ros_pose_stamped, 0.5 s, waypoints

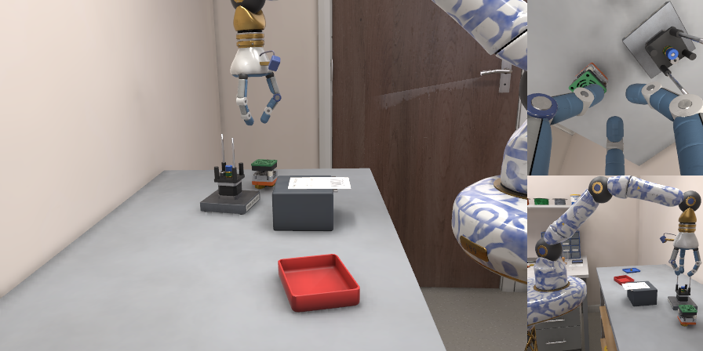R 462 -392 182, 0 1 -100, 98 -22 -1, 29, tips 0 -21 147, 18 10 147, -22 13 146. Base. Camera 699 593 322, -24 -94 -26, -97 26 -4
pose: {position: {x: 0.4618, y: -0.3923, z: 0.1817}, orientation: {x: -0.780, y: -0.625, z: -0.002, w: 0.005}}
gripper: {position: 0.0287}
thumb: {thumb_x: 0.0000, thumb_y: -0.0208, thumb_z: 0.1466}
index: {index_x: 0.0179, index_y: 0.0100, index_z: 0.1467}
middle: {middle_x: -0.0224, middle_y: 0.0128, middle_z: 0.1465}
base: {forward: 0.0000, left: 0.0000, turn_left: 0.000}

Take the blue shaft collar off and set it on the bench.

pose: {position: {x: 0.5273, y: -0.3398, z: 0.1795}, orientation: {x: -0.878, y: -0.479, z: 0.000, w: 0.006}}
gripper: {position: 0.0259}
thumb: {thumb_x: 0.0000, thumb_y: -0.0211, thumb_z: 0.1472}
index: {index_x: 0.0187, index_y: 0.0103, index_z: 0.1468}
middle: {middle_x: -0.0185, middle_y: 0.0104, middle_z: 0.1470}
